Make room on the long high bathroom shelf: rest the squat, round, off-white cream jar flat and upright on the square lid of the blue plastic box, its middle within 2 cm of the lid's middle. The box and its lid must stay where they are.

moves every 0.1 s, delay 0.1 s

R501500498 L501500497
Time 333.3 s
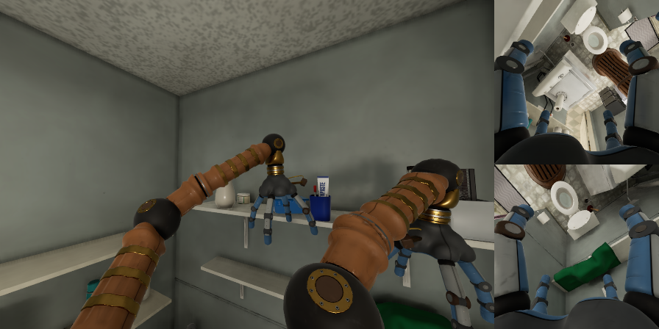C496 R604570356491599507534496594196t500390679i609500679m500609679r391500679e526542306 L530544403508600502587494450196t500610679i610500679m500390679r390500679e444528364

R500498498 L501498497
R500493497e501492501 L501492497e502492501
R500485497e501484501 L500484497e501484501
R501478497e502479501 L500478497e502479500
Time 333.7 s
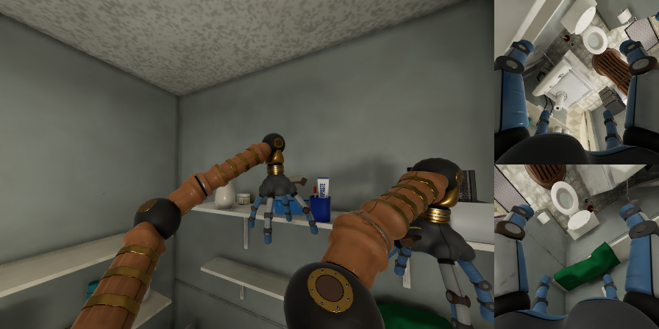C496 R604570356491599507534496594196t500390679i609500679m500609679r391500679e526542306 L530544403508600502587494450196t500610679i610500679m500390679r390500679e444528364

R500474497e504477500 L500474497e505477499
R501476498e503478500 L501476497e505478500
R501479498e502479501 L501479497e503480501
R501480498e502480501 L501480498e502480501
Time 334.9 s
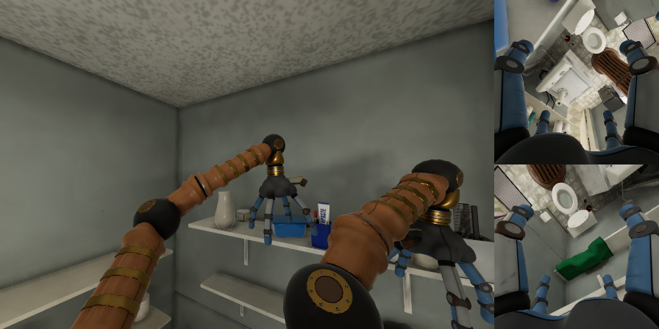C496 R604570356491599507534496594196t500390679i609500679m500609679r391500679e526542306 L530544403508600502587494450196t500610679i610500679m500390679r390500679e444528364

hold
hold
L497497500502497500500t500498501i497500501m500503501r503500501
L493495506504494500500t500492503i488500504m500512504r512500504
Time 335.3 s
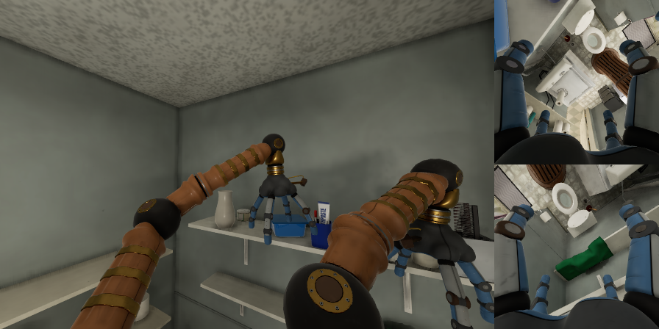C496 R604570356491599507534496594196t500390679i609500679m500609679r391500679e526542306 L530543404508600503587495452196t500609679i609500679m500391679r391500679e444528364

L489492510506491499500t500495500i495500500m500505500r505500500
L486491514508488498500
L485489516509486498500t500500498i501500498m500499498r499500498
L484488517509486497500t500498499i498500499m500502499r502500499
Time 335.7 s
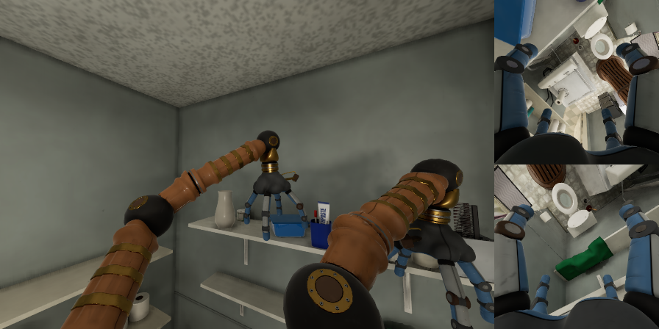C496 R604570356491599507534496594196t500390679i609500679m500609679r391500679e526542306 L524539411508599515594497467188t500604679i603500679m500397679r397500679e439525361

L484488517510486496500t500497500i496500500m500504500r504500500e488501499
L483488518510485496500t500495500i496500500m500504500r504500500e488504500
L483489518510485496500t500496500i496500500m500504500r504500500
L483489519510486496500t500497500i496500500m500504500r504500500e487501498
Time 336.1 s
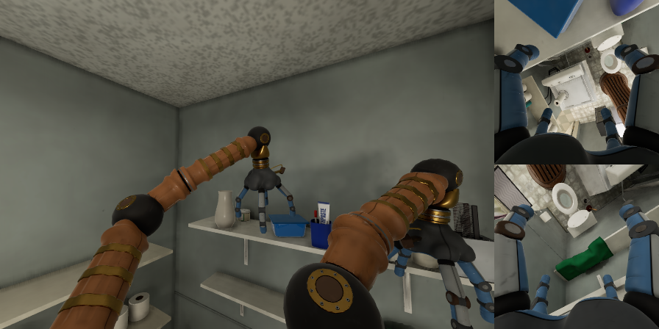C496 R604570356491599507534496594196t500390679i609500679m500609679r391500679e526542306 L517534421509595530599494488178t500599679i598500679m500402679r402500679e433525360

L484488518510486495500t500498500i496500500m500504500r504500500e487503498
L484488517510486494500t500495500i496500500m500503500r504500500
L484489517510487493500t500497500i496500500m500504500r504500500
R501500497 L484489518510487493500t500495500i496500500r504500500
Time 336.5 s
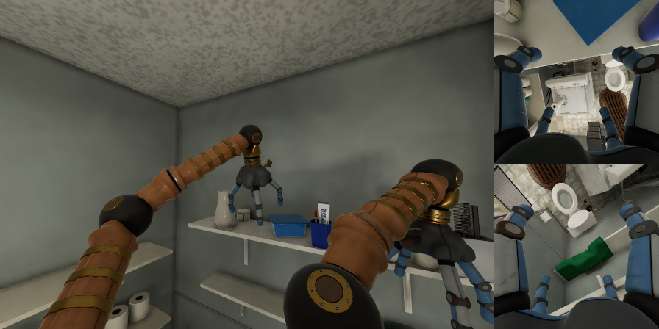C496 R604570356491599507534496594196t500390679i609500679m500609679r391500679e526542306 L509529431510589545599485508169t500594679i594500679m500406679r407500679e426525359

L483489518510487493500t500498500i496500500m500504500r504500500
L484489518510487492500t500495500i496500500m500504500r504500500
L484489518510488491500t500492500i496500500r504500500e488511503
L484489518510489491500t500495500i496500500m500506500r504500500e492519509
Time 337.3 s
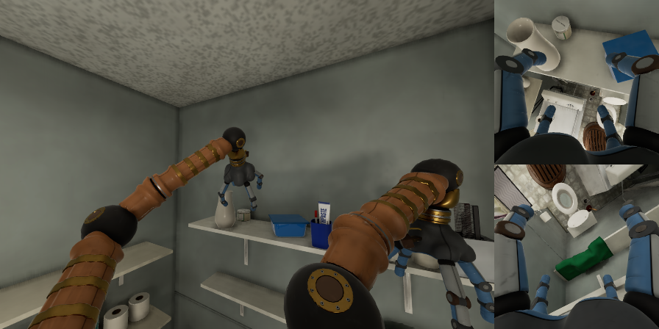C496 R604570356491599507534496594196t500390679i609500679m500609679r391500679e526542306 L497520448510572569585458532150t500585679i584500679m500415679r416500679e419535362

L490493512507493493500t500497501i496500500m500504500r504500500e520546529
L491496513506493494500t500497500i496500500m500504500r504500500e519537522
L493496509505494495500t500497500i496500500m500504500r504500500e515525514
L496497503503496497500t500497500i496500500m500504500r504500500e510515508
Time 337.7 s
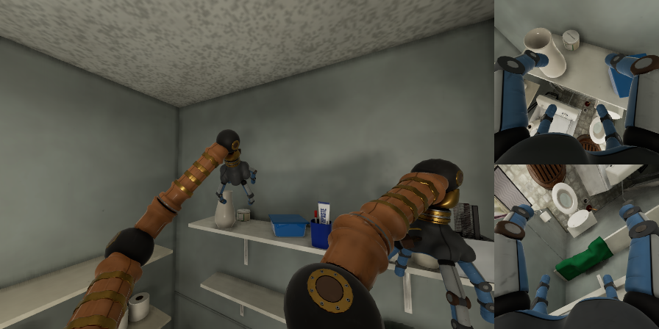C496 R604570356491599507534497594196t500390679i609500679m500609679r391500679e526542305 L492517453511565575577447535142t500581679i580500679m500420679r420500679e425551371

Lt500497500i496500500m500504500r504500500
Lt500497500
L501500496t500497500
Li494500500m500506500r506500500
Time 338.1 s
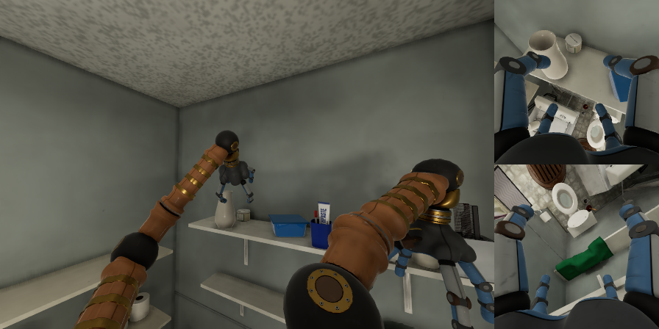C496 R604570356491599507534496594196t500390679i609500679m500609679r391500679e526542306 L492516454510564576576446536135t500578679i576500679m500423679r424500679e426552372

Lt500492500i485500499m500515499r515500499
Lt500499500i497500500m500503500r503500500
L502500496i505500500m500495500r495500500
hold
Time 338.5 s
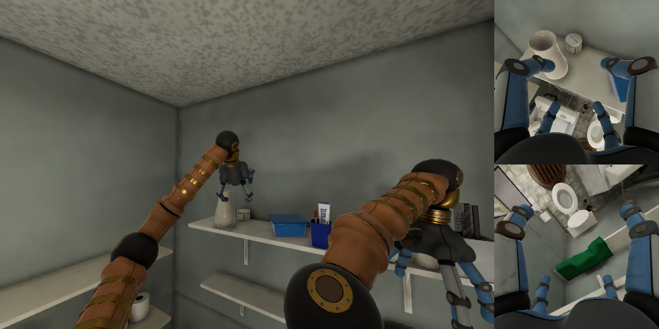C496 R604570356491599507534497594196t500390679i609500679m500609679r391500679e526542306 L492517454510564576576446536126t500574679i570500679m500429679r430500679e426552372

hold
hold
hold
L497500506501499500500t500502500i502500500m500498500r498500500
L492500515
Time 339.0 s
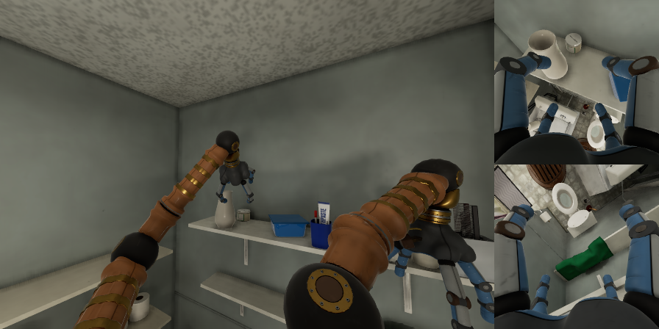C496 R604570356491599507534496594196t500390679i609500679m500609679r391500679e526542306 L492517454510564576576446536132t500576679i576500679m500424679r424500679e427552372

L488499523501499500500i502500500r498500500
L485498528501498500500
L481497533502497500500e503494499
L478496538502497500500e505492498
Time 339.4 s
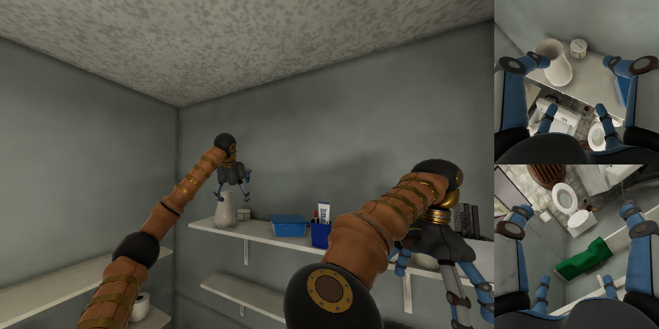C496 R604570356491599507534496594196t500390679i609500679m500609679r391500679e526542306 L487516464508564576575446537135t500577679i577500679m500423679r423500679e428552372

L476496540502497500500e509492499
L477498540503497500500e510493500
L482502537503497500500e512494501
L489505533
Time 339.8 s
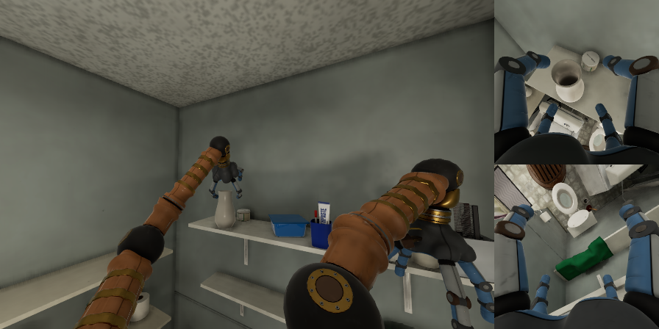C496 R604570356491599507534496594196t500390679i609500679m500609679r391500679e526542306 L476515485505563578573445540135t500577679i577500679m500423679r423500679e433546371

L495504526
L498504519502499500500
L500503512
L501502506
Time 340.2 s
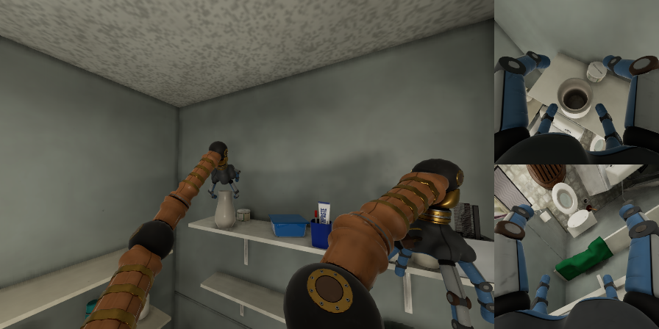C496 R604570356491599507534496594196t500390679i609500679m500609679r391500679e526542306 L474518497504562578573445541135t500577679i577500679m500423679r423500679e439544371

L500501501
hold
hold
hold
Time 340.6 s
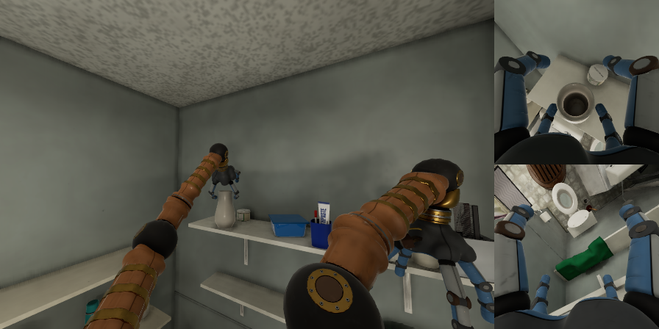C496 R604570356491599507534496594196t500390679i609500679m500609679r391500679e526542306 L474518498504562579573444540135t500577679i577500679m500423679r423500679e440544372

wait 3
L501499496
hold
hold
L501499497
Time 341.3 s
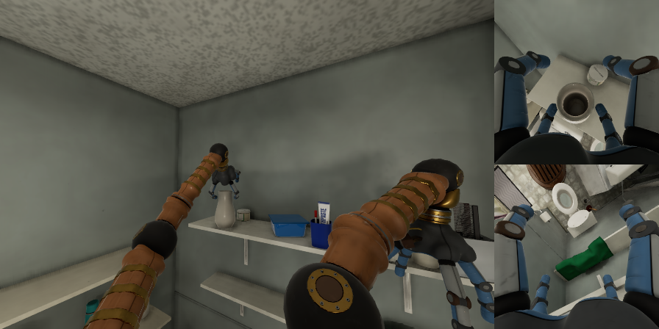C496 R604570356491599507534496594196t500390679i609500679m500609679r391500679e526542306 L474518498504562579573444540135t500577679i577500679m500423679r423500679e440544372

hold
L501500499t500499500i497500500m500503500r503500500
L500502502t500493500i490500500m500510500r510500500
L500503502t500495500i495500500m500505500r505500500
L500501500t500492500i492500500m500507500r508500500
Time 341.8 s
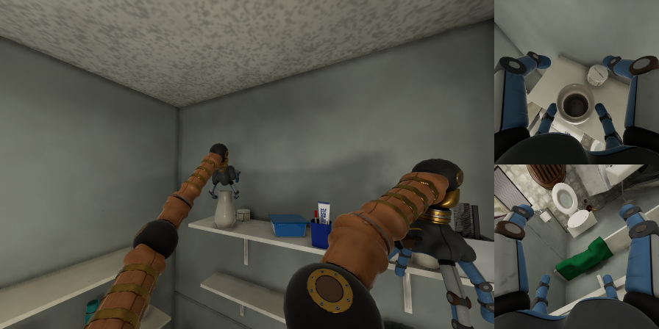C496 R604570356491599507534496594196t500390679i609500679m500609679r391500679e526542306 L473518500504562579573444540126t500574679i572500679m500428679r428500679e441544372

Lt500489500i490500500m500510500r510500500
Lt500489500i488500500m500512500r512500500
Lt500488500i488500500m500512500r512500500
Lt500497499i495500499m500506499r505500499
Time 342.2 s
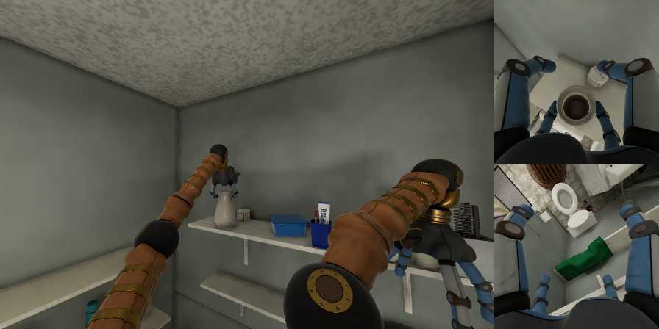C496 R604570356491599507534496594196t500390679i609500679m500609679r391500679e526542306 L473518500504562579573444540107t500563679i563500679m500436679r437500679e441544372

Lt500489496i483500495m499519495r519500495
Lt500480493i470500489m499534489r534499489
Lt500475491i465500486m498540485r540498485
Lt500485495i479500492m496534488r533495488
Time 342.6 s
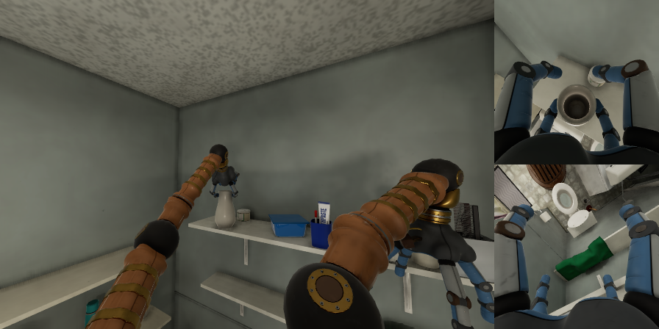C496 R604570356491599507534496594196t500390679i609500679m500609679r391500679e526542306 L473519500504562579573444540077t500544674i538500672m507447677r448507677e441544372

L501496495t500514506i522500509m494496503r496495503
L500493495m490492505r491490505
L497490496i528500510m489492504r491489504
L492490498t500505502i510500503m491498501r498491501
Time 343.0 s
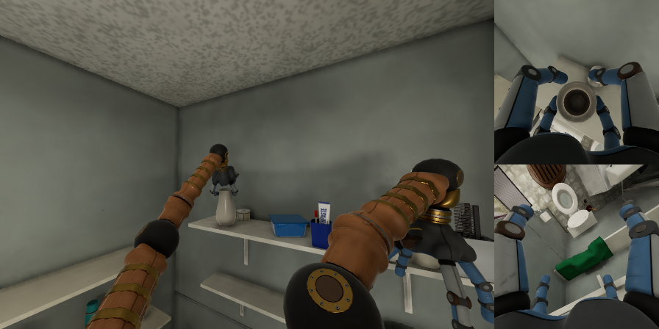C496 R604570356491599507534496594196t500390679i609500679m500609679r391500679e526542305 L473517500504561579572444540089t500551678i548500678m505443680r443505680e442542371

L488493500m491502500r502490500
L484498501m492505498r505491499
L484502501m494508498r507492498
L487506500m496511498r509492498
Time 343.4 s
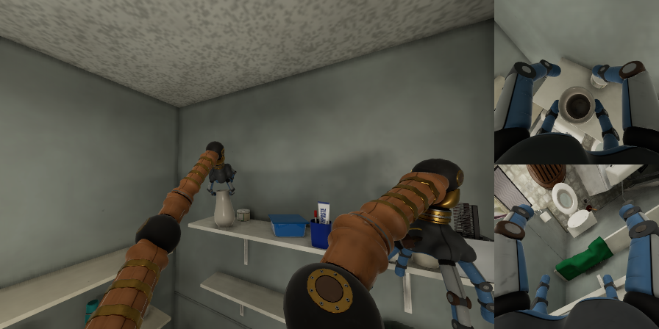C496 R604570356491599507534496594196t500390679i609500679m500609679r391500679e526542306 L467515502504561579572444540097t500554679i554500679m498437681r439501681e441540370

L493508499500499501500m497513497r509491498
L497509499m497514497r509490498
L499508499m496514497r508488499
L499507499500500501500m495515497r507487499
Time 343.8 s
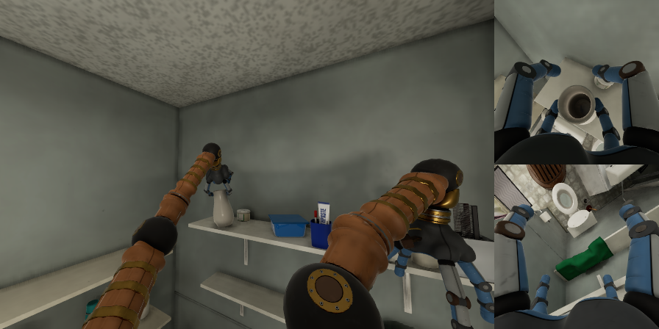C496 R604570356491599507534496594196t500390679i609500679m500609679r391500679e526542306 L465517502504561579572444541094t500554679i554500679m501440680r445506678e440542371

Lt500506500i506500500m494508498r500486500
L498504500t500512500i512500500m494501498r492485500
L498503501t500517500i517500500m493492498r484484500
L499502501t500518500i518500500m493484499r477484499
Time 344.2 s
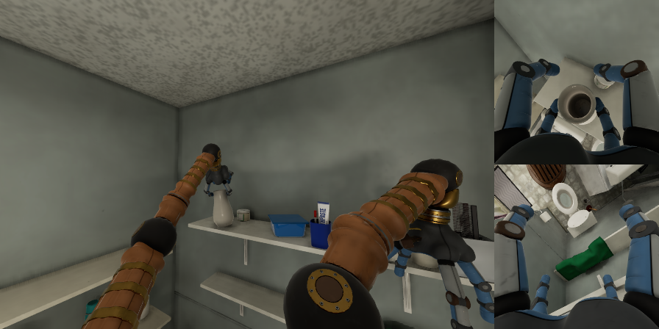C496 R604570356491599507534496594196t500390679i609500679m500609679r391500679e526542306 L465517503504561579572443541103t500562679i561500679m500440679r439503679e440542371

L500500500t500518500i518500500m495478499r474486498
L501498499i514500499m498478499r476492497
L502497498m503487500r483497497
L502497497t500503500m505496501r491501499
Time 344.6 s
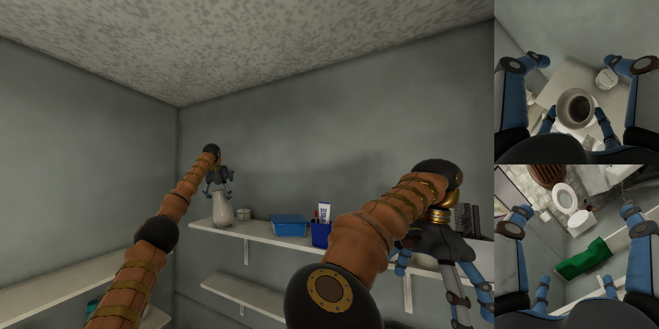C496 R604570356491599507534496594196t500390679i609500679m500609679r391500679e526542305 L465517504503562579572444541146t500582679i581500679m495416678r410489677e442540370

L500497498t500501500m505502501r498502500
Lr503503502
L500499498r506503502
Lr509504502
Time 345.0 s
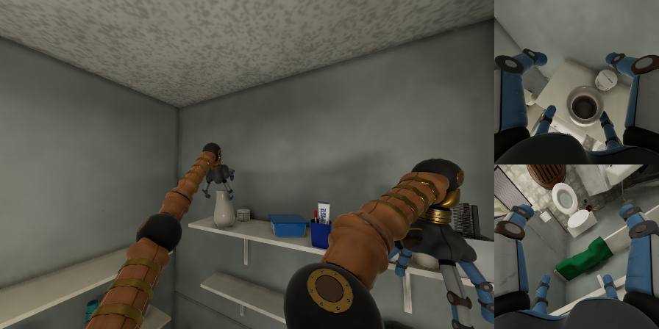C496 R604570356491599507534496594196t500390679i609500679m500609679r391500679e526542306 L465516504503562579572444541148t500583679i584500679m500416679r404492677e443539370

L501499497r510504502
Lr510502501
Lr509503501
Lr507503501
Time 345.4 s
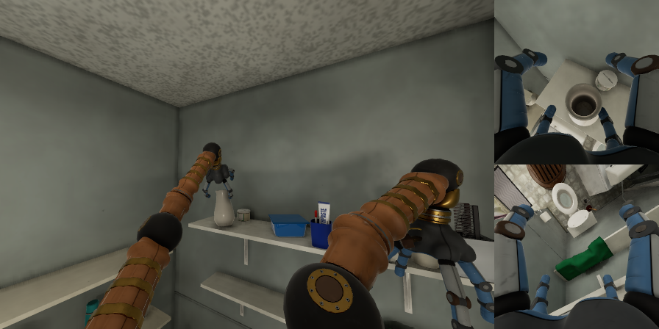C496 R604570356491599507534496594196t500390679i609500679m500609679r391500679e526542306 L465516504503561579572444541148t500583679i584500679m500416679r413496678e444539370

Lr505504501
L500500497
Lr503502500
Lr502501500
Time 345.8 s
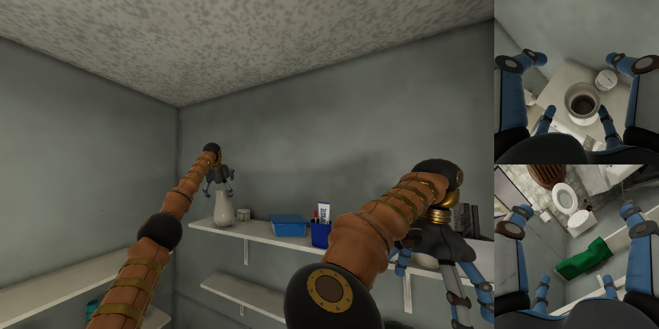C496 R604570356491599507534496594196t500390679i609500679m500609679r391500679e526542306 L465516504503562579572444541148t500583679i584500679m500416679r418500679e444539370

hold
Lr501500500
L500500497r500499500
hold
Lr499499500
hold
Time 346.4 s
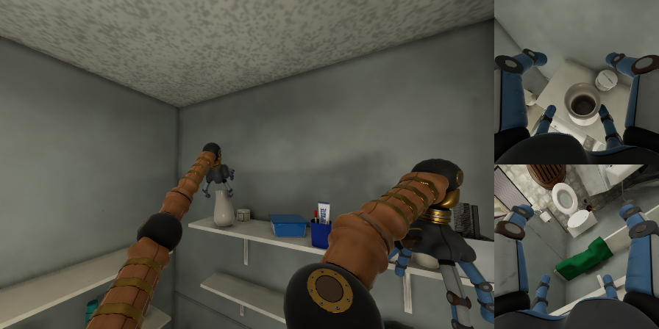C496 R604570356491599507534496594196t500390679i609500679m500609679r391500679e526542306 L464516504503561579572444541148t500584679i584500679m500416679r418501679e444538370

L501500496
L504502496
L507503495t500497500i497500500m500503500
L510504495t500496500i493500501m500507501r506499501
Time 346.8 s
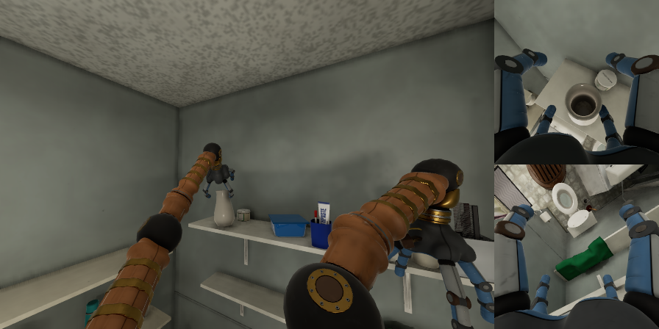C496 R604570356491599507534496594196t500390679i609500679m500609679r391500679e526542306 L466517504503562579572444541147t500583679i583500678m500417679r416501679e443540370

L511505495t500494500i490500501m500509501r509499501e498505502
L511505495t500495500m500508500r509499500e499504501
L509504495t500495500i493500500m500507500r509499500
L507503495t500495499i493500499m500507499r509500499
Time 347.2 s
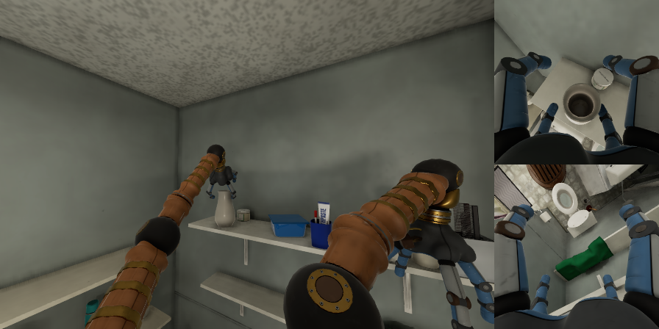C496 R604570356491599507534497594196t500390679i609500679m500609679r391500679e526542306 L470519503503561579572444541131t500576679i574500679m500426679r424500679e442542371

L505502496t500493499i492500499m500508499r510500499
Lt500501500i504500500m500496500r498500500
Lr495500500
Lt500497500i497500500m500503500r499500500
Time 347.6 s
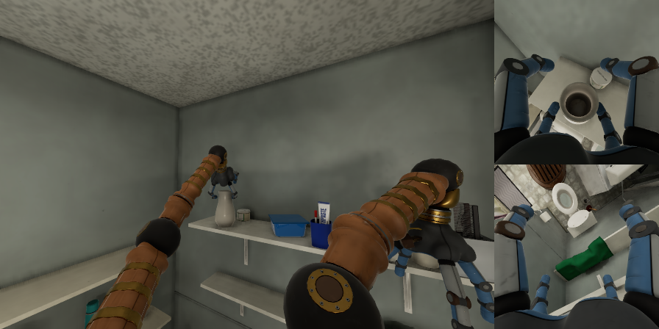C496 R604570356491599507534496594196t500390679i609500679m500609679r391500679e526542306 L471519503503561579572444541128t500574679i573500679m500427679r427500679e442543371

Lt500489500i488500500m500512500r500499500
Lt500488500i488500500r500499500
Lt500488500i488500500m500512500r499500500
Li499500500m500506500r501500500
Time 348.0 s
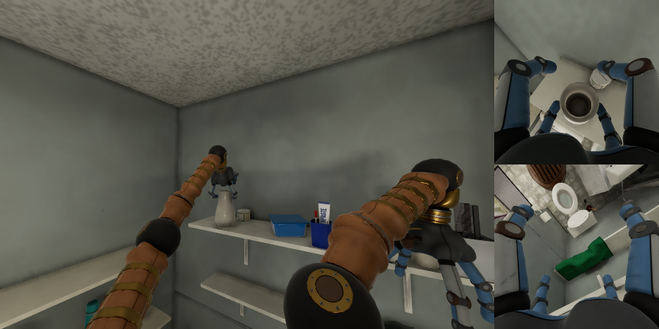C496 R604570356491599507534496594196t500390679i609500679m500609679r391500679e526542306 L471519503503561579572444541104t500562679i561500679m500439679r426500679e442543371

L501500496t500493499i489500498m500511498r515500499
Lt500499500i497500500m500502500r502500500
Lt500496500i495500500m500503500r501500500
Lt500492499i490500498m499512498r513500499
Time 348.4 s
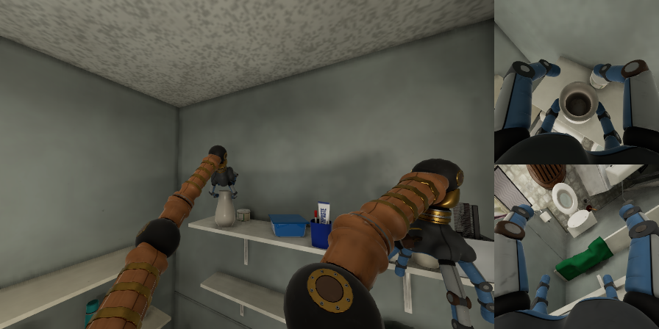C496 R604570356491599507534496594196t500390679i609500679m500609679r391500679e526542306 L471519502503561579572444541093t500556679i555500679m501444679r430500679e442543371

Lt500481495i474500492m499528492r531500494
Lt500473490i462500484m499541483r545499487
Lt500484494i477500491m497531488r534497491
Lt500516505i522500507m495490502r506495501
